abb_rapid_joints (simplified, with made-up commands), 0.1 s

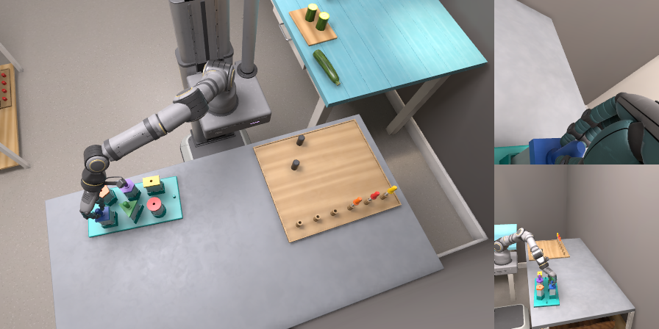R joints 30 57 -57 64 70 49 -39, 404 -514 952, 3 1 -100, 62 -78 2, 9, tips 14 28 104, 20 49 105, 5 50 105. Torso joints 516. Base. Camera 822 -198 1988, -38 17 -91, 33 94 4
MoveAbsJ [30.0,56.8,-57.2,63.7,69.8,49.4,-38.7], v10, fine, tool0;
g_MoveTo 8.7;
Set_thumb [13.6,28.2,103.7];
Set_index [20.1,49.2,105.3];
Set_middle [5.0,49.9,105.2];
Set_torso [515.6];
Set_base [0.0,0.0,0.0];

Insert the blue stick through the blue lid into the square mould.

MoveAbsJ [29.9,56.7,-57.3,63.6,69.7,49.5,-38.4], v10, fine, tool0;
g_MoveTo 10.3;
Set_thumb [13.7,28.0,103.6];
Set_index [20.1,50.7,105.3];
Set_middle [5.5,51.5,105.2];
